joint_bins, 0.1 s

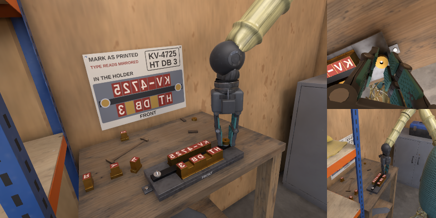R joints 138 24 36 130 -66 -44 111, 544 -89 58, 0 1 -100, -60 -80 0, 22. Torso joints 597. Base. Camera 210 240 316, 88 -36 -32, -41 -91 -11

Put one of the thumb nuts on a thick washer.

132 122 123 129 133 135 166 0 128 128 128 128
